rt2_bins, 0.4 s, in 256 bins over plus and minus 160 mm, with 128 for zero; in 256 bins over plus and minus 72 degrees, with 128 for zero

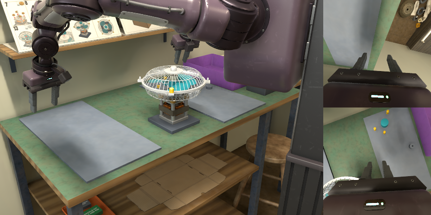R 511 -285 207, 37 -19 -91, -47 -88 0, 30. L 609 336 198, 29 -2 -96, 9 100 0, 60. Base. Camera -218 866 589, 54 -74 -41, -81 -58 -1

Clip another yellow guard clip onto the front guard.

0 160 82 77 128 128 149 186 128 128 128 128 128 128 116 128 128 128
